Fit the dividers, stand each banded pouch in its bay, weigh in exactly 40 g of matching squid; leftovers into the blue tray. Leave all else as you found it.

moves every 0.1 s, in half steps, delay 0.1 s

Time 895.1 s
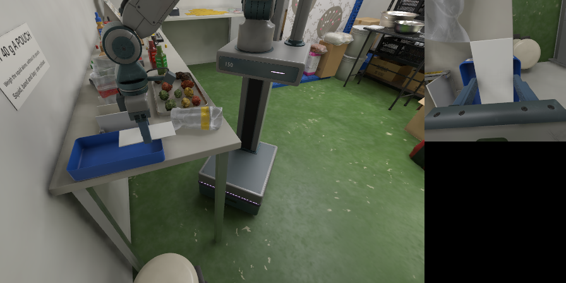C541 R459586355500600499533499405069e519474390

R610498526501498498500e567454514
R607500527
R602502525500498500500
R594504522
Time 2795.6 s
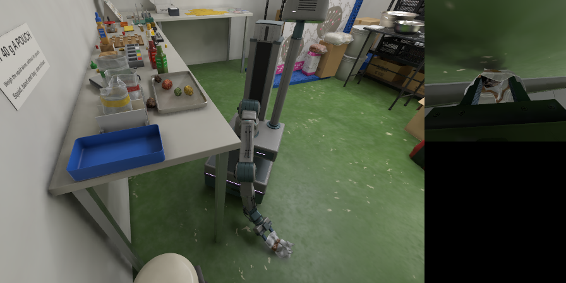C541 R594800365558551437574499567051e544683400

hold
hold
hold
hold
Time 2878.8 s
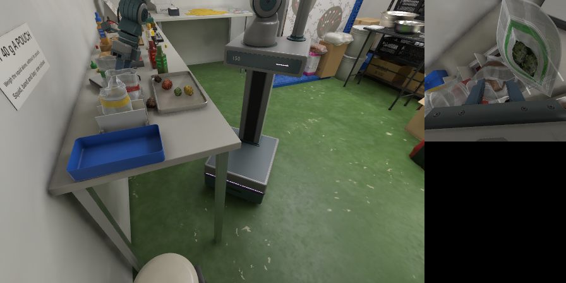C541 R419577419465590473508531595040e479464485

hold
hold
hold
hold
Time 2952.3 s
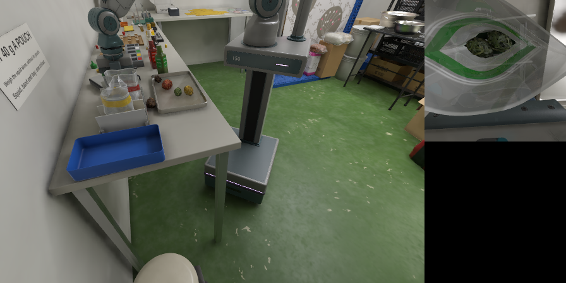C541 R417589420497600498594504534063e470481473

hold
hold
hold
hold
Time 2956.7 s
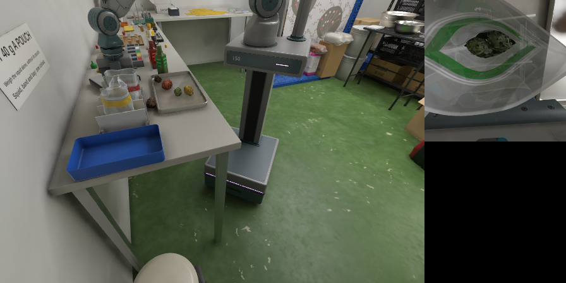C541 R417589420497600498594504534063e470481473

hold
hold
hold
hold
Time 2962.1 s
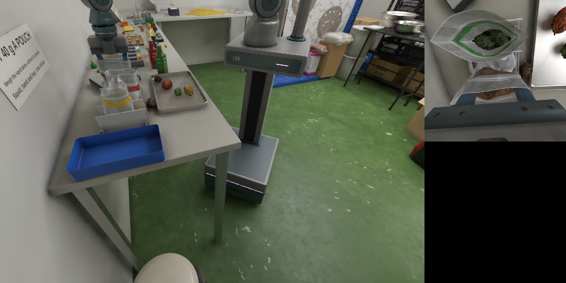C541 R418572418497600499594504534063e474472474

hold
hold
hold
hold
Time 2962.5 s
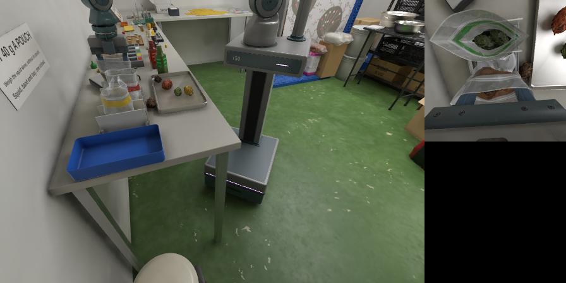C541 R418572418497600499594504534063e474472474

hold
hold
hold
hold
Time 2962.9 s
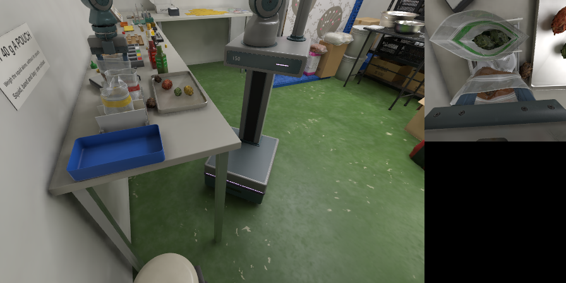C541 R418572418497600499594504534063e474472474

hold
hold
hold
hold
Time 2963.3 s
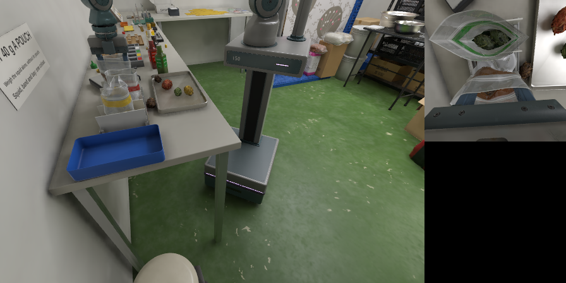C541 R418572418497600499594504534063e474472474

hold
hold
hold
hold
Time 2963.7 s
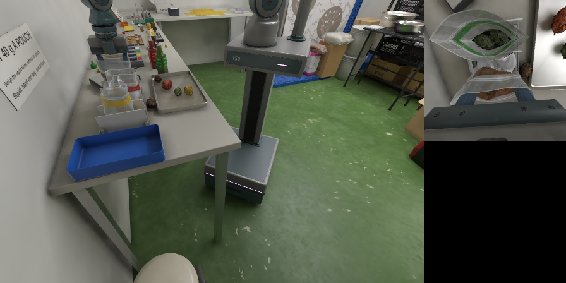C541 R418572418497600499594504534063e474472474

hold
hold
hold
hold
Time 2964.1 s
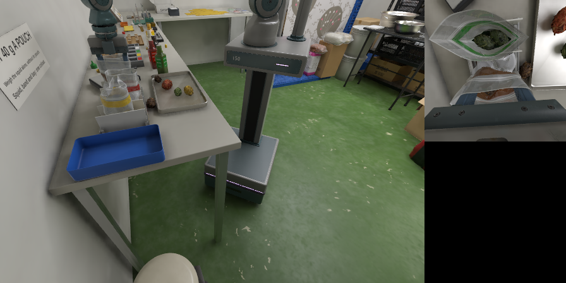C541 R418572418497600499594504534063e474472474

hold
hold
hold
hold
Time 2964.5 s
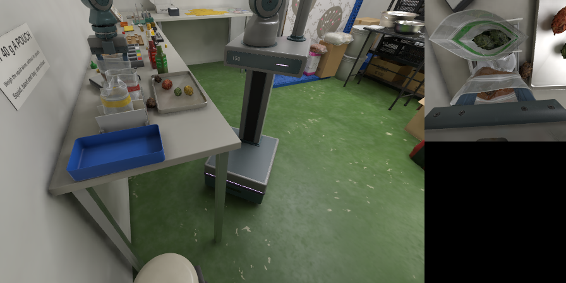C541 R418572418497600499594504534063e474472474

hold
hold
hold
hold
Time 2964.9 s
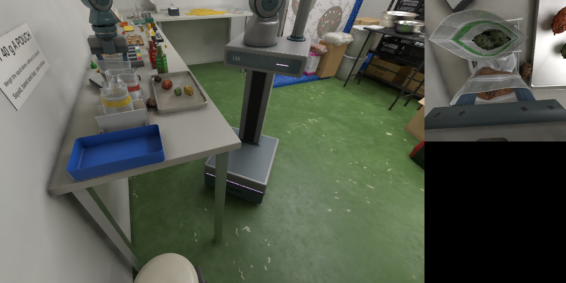C541 R418572418497600499594504534063e474472474

hold
hold
hold
hold
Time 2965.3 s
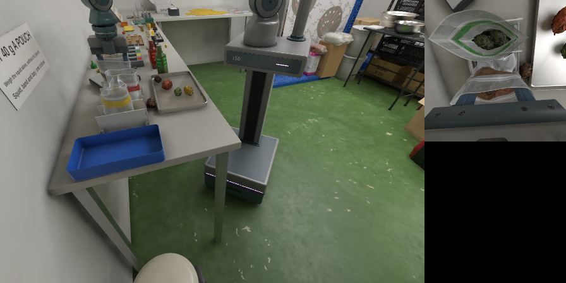C541 R418572418497600499594504534063e474472474

hold
R501484498
R501468498
R502458499
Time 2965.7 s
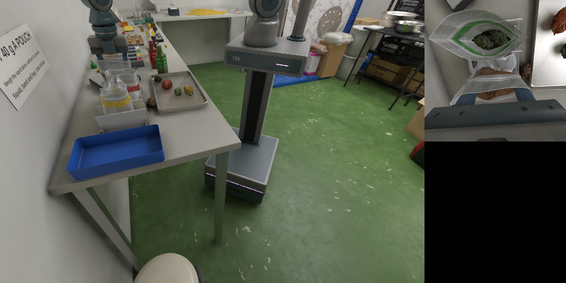C541 R418572418497600499594503534063e475472474

R502462499
R501476498
hold
hold
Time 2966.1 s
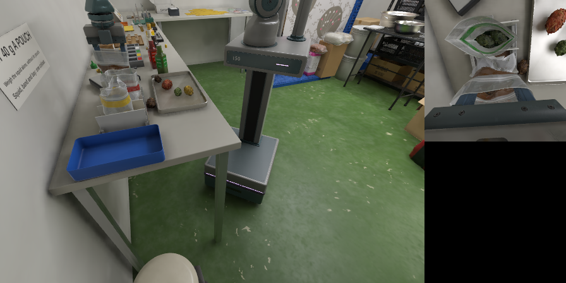C541 R418564418497600499594504534063e477469474

hold
hold
hold
hold
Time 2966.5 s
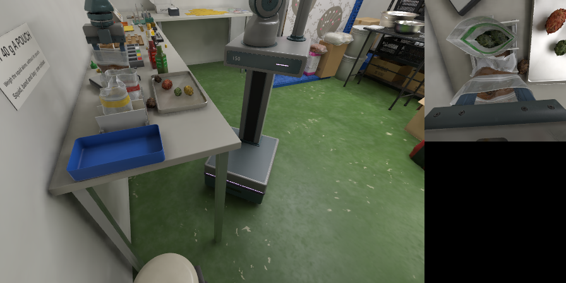C541 R418564418497600499594504534063e477469474

hold
hold
hold
hold
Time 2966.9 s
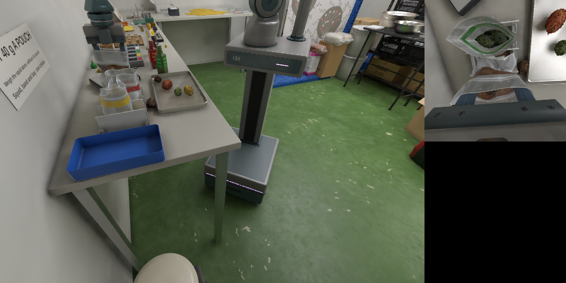C541 R418564418497600499594504534063e477469474

hold
hold
hold
hold
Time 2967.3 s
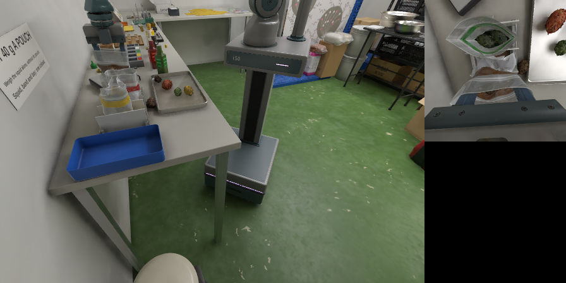C541 R418564418497600499594504534063e477469474

hold
hold
hold
hold
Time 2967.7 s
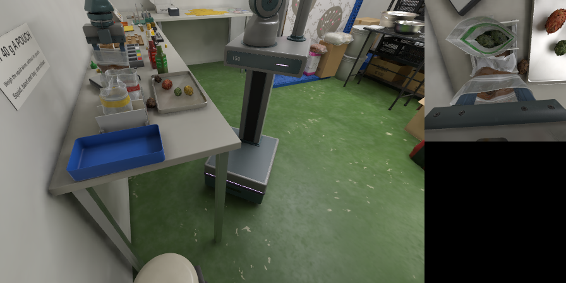C541 R418564418497600499594504534063e477469474

hold
hold
hold
hold
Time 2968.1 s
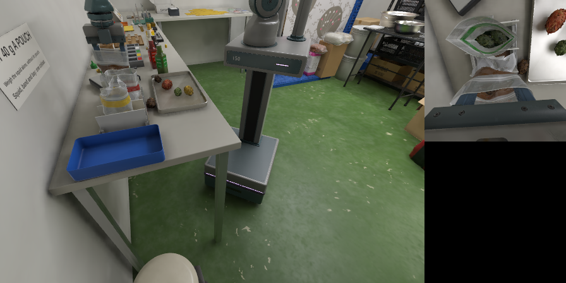C541 R418564418497600499594504534063e477469474

hold
hold
hold
hold
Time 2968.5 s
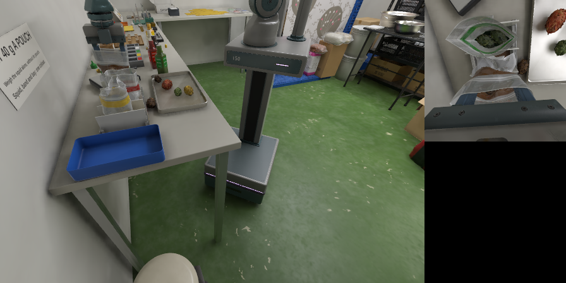C541 R418564418497600499594504534063e477469474

hold
hold
hold
hold
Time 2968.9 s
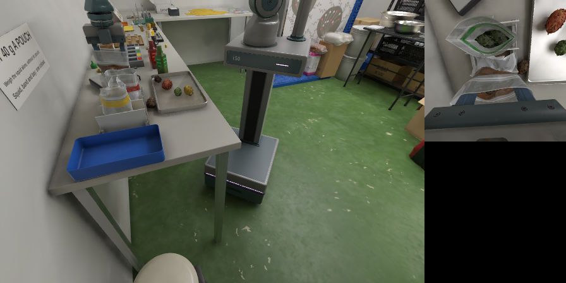C541 R418564418497600499594504534063e477469474

hold
hold
hold
hold
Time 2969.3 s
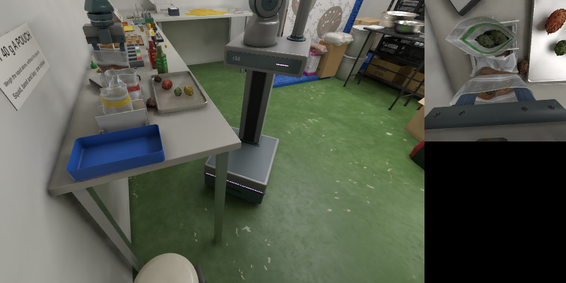C541 R418564418497600499594504534063e477469474

hold
hold
hold
hold
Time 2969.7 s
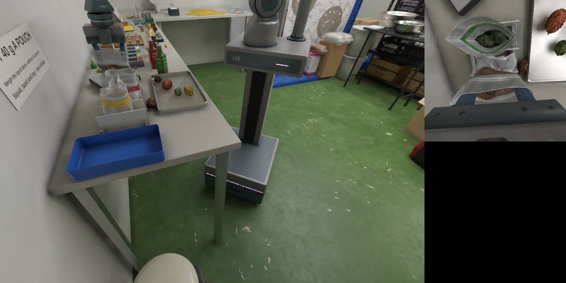C541 R418564418497600499594504534063e477469474

hold
hold
hold
hold
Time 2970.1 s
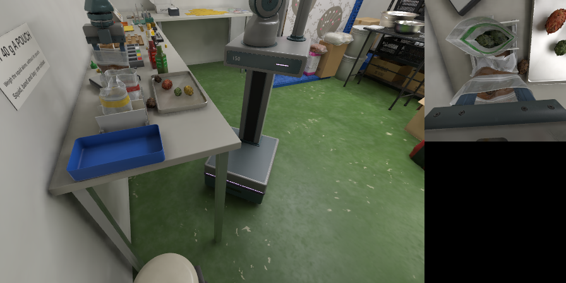C541 R418564418497600499594504534063e477469474

hold
hold
hold
hold
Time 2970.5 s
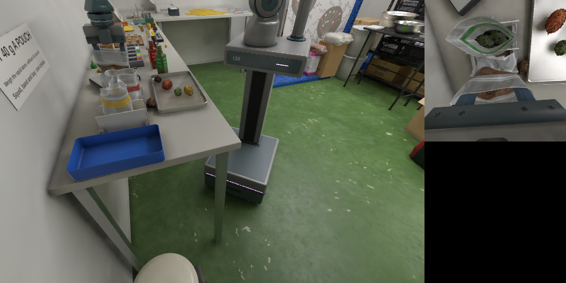C541 R418564418497600499594504534063e477469474

hold
hold
hold
hold
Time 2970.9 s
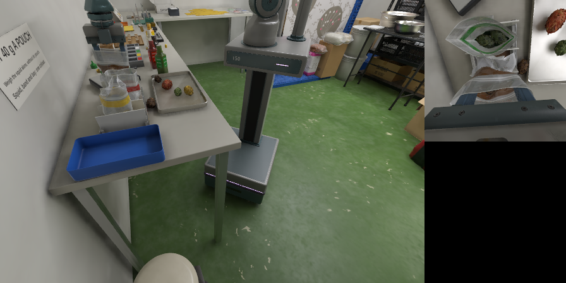C541 R418564418497600499594504534063e477469474

hold
hold
hold
R506494485488500497500
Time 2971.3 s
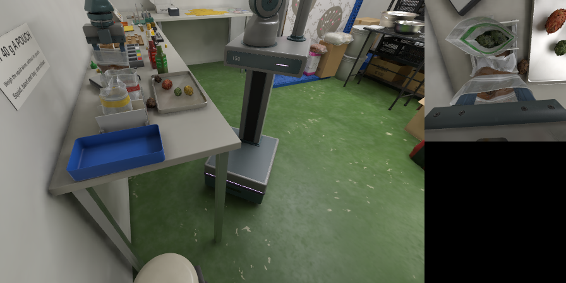C541 R418564418497600499594504534063e477469474

R510488472479500492500
R509488478483500493500
hold
hold
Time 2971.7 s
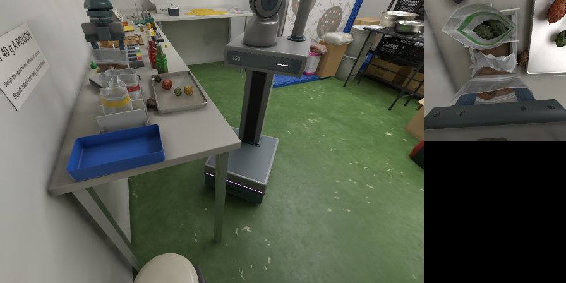C541 R419563414500600490594503534063e476469477

hold
hold
hold
R502502501e496504507
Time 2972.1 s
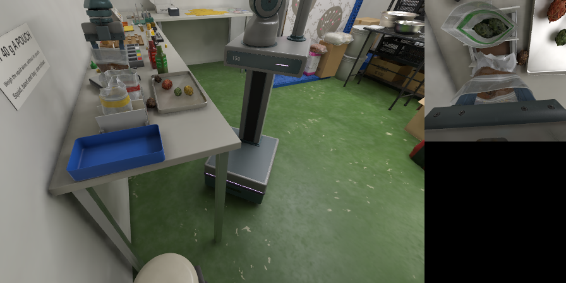C541 R419563414500599489594503534063e476469477

hold
hold
hold
hold
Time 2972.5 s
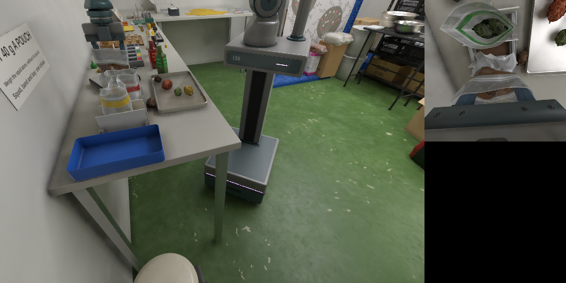C541 R419563414500599489594503534063e475470478

hold
hold
hold
hold
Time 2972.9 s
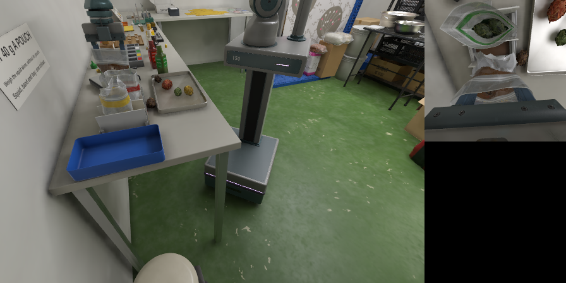C541 R420563414500599489594503534063e475470478

hold
hold
hold
hold
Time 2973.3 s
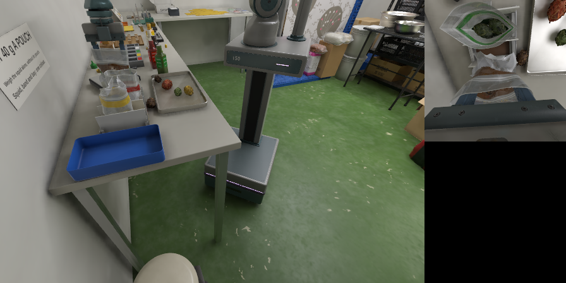C541 R420563414500599489594503534063e475470478

hold
hold
hold
hold
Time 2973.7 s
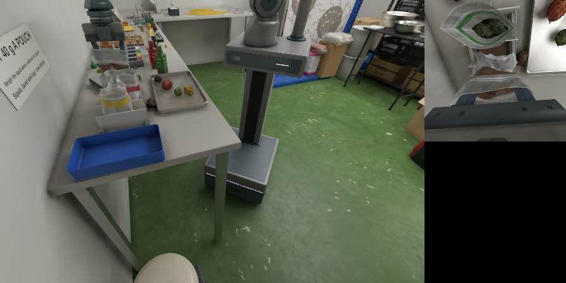C541 R420563414500599489594503534063e475470478

hold
hold
hold
hold
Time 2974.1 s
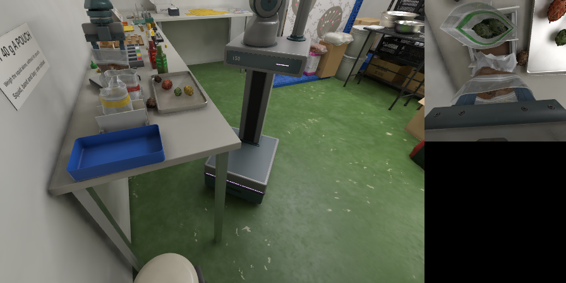C541 R420563414500599489594503534063e475470478

hold
hold
hold
hold
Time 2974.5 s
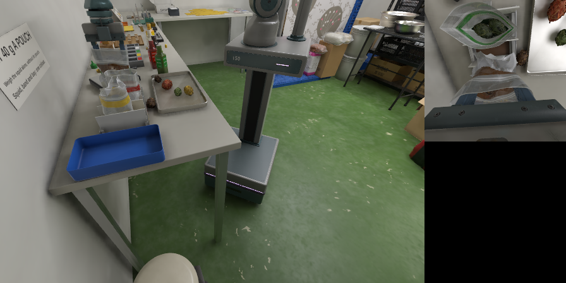C541 R420563414500599489594503534063e475470478

hold
hold
hold
hold
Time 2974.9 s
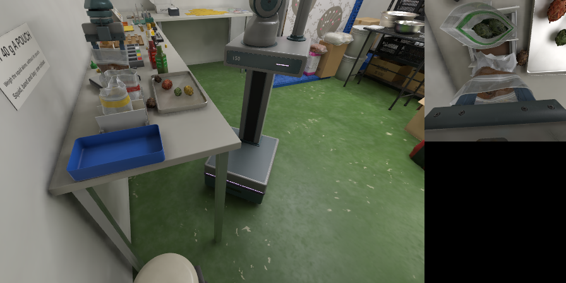C541 R420563414500599489594503534063e475470478

hold
hold
hold
hold
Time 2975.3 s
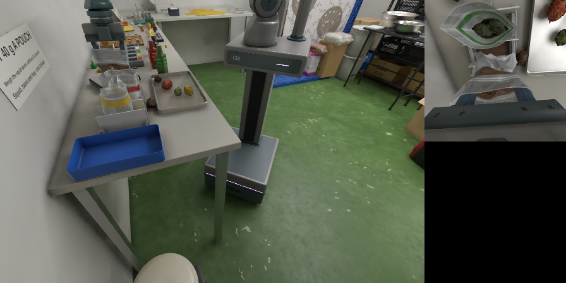C541 R420563414500599489594503534063e475470478

hold
hold
hold
hold
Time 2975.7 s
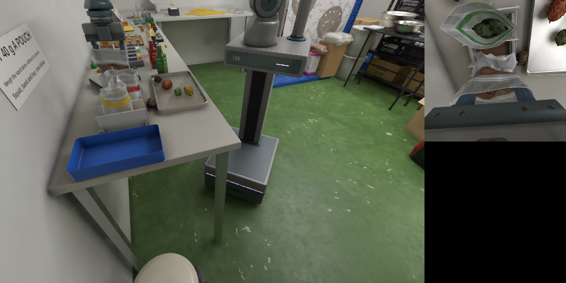C541 R420563414500599489594503534063e475470478

hold
hold
hold
hold
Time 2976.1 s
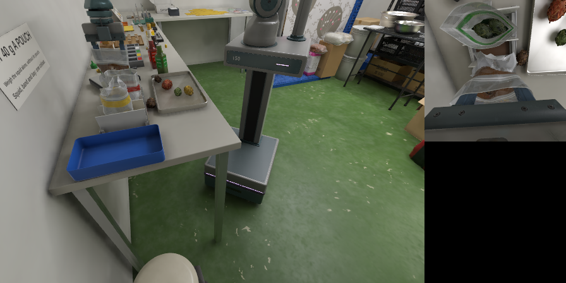C541 R420563414500599489594503534063e475470478

hold
hold
hold
hold
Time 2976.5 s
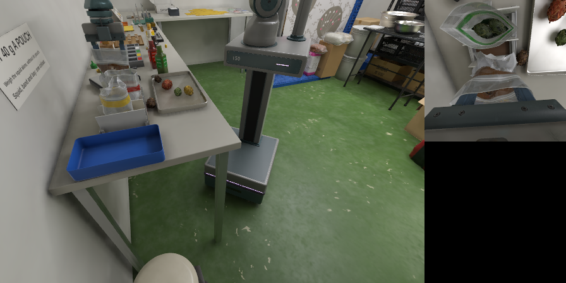C541 R420563414500599489594503534063e475470478

hold
hold
hold
hold
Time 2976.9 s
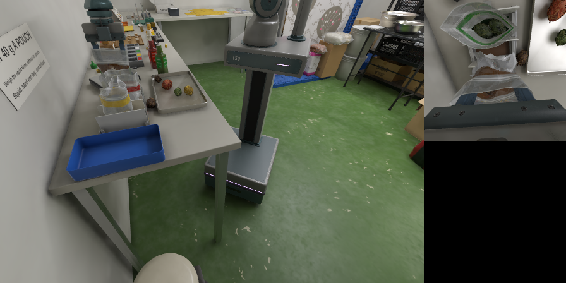C541 R420563414500599489594503534063e475470478

hold
hold
hold
R499502502499500502500
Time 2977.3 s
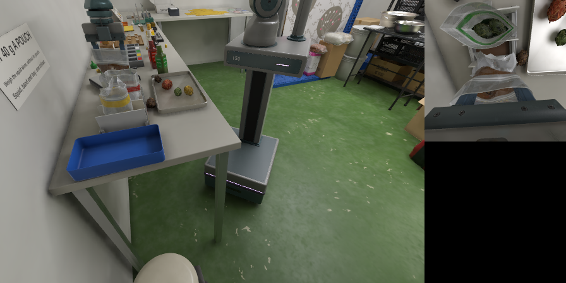C541 R420563414500599489594503534063e475470478

R498510512494500507500
R497520524488502511500
R497530524
R498534514
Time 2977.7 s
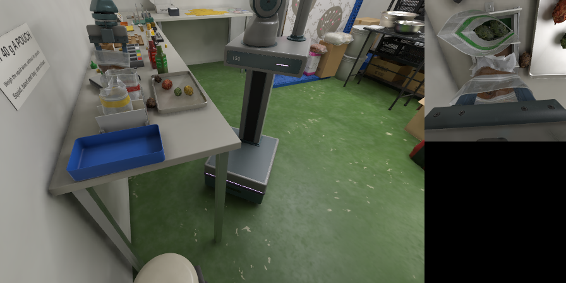C541 R419566417495599484594510533063e476468481

R499536502
R499534502
R501530504
R499528504
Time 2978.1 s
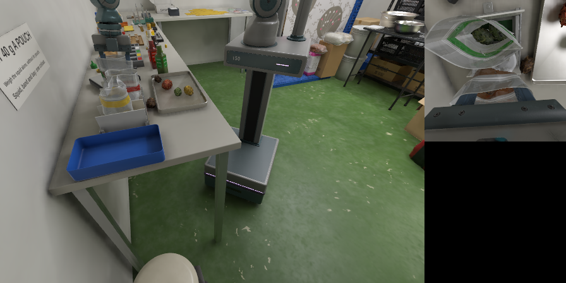C541 R419573418495599484594510533063e475470482

R499516502
hold
R500500500
hold
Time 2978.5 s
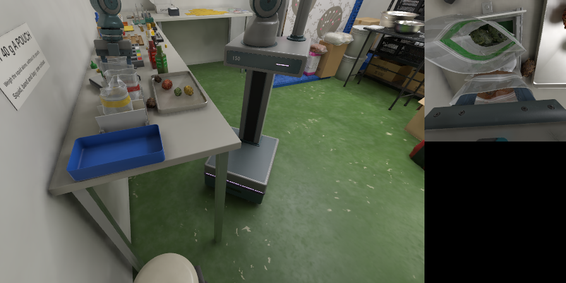C541 R419576418495599484594510533063e474472482

hold
hold
hold
hold
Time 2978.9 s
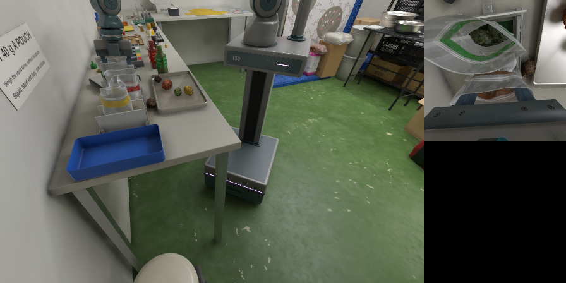C541 R419576418495599484594510533063e473472482

hold
hold
hold
hold
